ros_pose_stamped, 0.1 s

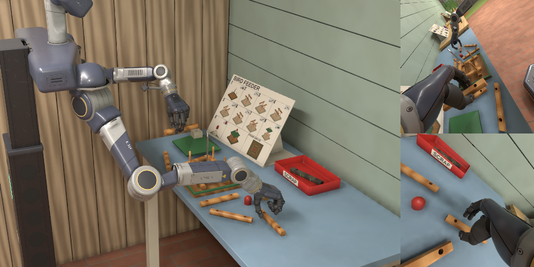R 612 -413 36, 10 0 -100, 100 -1 10, 36, tips 15 21 124, 24 72 125, 6 72 125, -10 40 66, -22 39 59. L 487 117 156, 1 -10 -100, -16 98 -10, 17, tips 16 -29 124, 24 -61 125, 7 -61 126, -10 -43 56, -22 -42 51. Base. Camera -254 -1771 1021, 38 84 -40, 91 -41 1
right_pose: {position: {x: 0.6115, y: -0.4133, z: 0.0355}, orientation: {x: 0.708, y: 0.704, z: 0.035, w: 0.035}}
right_gripper: {position: 0.0364}
right_thumb: {thumb_x: 0.0153, thumb_y: 0.0209, thumb_z: 0.1244}
right_index: {index_x: 0.0238, index_y: 0.0721, index_z: 0.1252}
right_middle: {middle_x: 0.0061, middle_y: 0.0725, middle_z: 0.1252}
right_ring: {ring_x: -0.0099, ring_y: 0.0401, ring_z: 0.0659}
right_little: {little_x: -0.0216, little_y: 0.0391, little_z: 0.0592}
left_pose: {position: {x: 0.4875, y: 0.1166, z: 0.1560}, orientation: {x: -0.083, y: 0.995, z: -0.049, w: 0.001}}
left_gripper: {position: 0.0167}
left_thumb: {thumb_x: 0.0157, thumb_y: -0.0290, thumb_z: 0.1239}
left_index: {index_x: 0.0240, index_y: -0.0607, index_z: 0.1254}
left_middle: {middle_x: 0.0066, middle_y: -0.0606, middle_z: 0.1258}
left_ring: {ring_x: -0.0098, ring_y: -0.0427, ring_z: 0.0561}
left_little: {little_x: -0.0218, little_y: -0.0419, little_z: 0.0508}
base: {forward: 0.0000, left: 0.0000, turn_left: 0.000}

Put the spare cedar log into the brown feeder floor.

right_pose: {position: {x: 0.6120, y: -0.4123, z: 0.0206}, orientation: {x: 0.708, y: 0.704, z: 0.035, w: 0.035}}
right_gripper: {position: 0.0279}
right_thumb: {thumb_x: 0.0153, thumb_y: 0.0252, thumb_z: 0.1244}
right_index: {index_x: 0.0238, index_y: 0.0687, index_z: 0.1252}
right_middle: {middle_x: 0.0061, middle_y: 0.0682, middle_z: 0.1251}
right_ring: {ring_x: -0.0099, ring_y: 0.0402, ring_z: 0.0661}
right_little: {little_x: -0.0214, little_y: 0.0391, little_z: 0.0592}
left_pose: {position: {x: 0.4876, y: 0.1165, z: 0.1560}, orientation: {x: -0.083, y: 0.995, z: -0.049, w: 0.001}}
left_gripper: {position: 0.0020}
left_thumb: {thumb_x: 0.0180, thumb_y: -0.0501, thumb_z: 0.1168}
left_index: {index_x: 0.0223, index_y: -0.0509, index_z: 0.1222}
left_middle: {middle_x: 0.0058, middle_y: -0.0507, middle_z: 0.1217}
left_ring: {ring_x: -0.0099, ring_y: -0.0429, ring_z: 0.0561}
left_little: {little_x: -0.0211, little_y: -0.0411, little_z: 0.0514}
base: {forward: -0.0001, left: 0.0001, turn_left: 0.000}
